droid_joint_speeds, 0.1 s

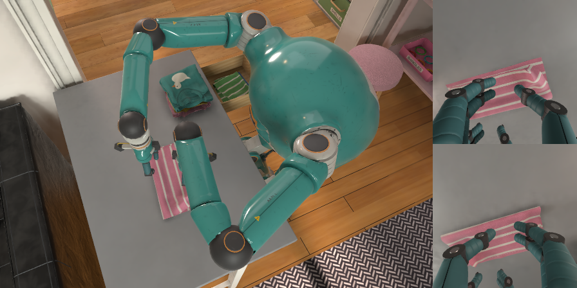R joints 131 38 -87 85 -76 84 -1, 517 25 766, -7 -1 -100, -25 -97 2, 30, tips 0 -24 145, 12 23 146, -12 23 146. L joints 119 62 -72 127 92 -88 -18, 419 90 768, 6 -2 -100, 35 94 0, 31, tips 0 24 145, 12 -23 146, -12 -23 147. Torso joints 272. Base. Camera 480 542 1740, -16 -47 -87, -95 30 2

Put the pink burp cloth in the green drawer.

[-0.03, -0.31, 0.02, -0.33, 0.01, 0.11, -0.52, 0.76, 0.000, 0.000, 0.000, 0.000, 0.000, 0.000, 0.000, 0.000, 0.000, -0.04, -0.18, -0.06, -0.01, -0.20, 0.01, 0.80, 0.76, 0.000, 0.000, 0.000, 0.000, 0.000, 0.000, 0.000, 0.000, 0.000, -0.001, 0.000, 0.000, 0.00]
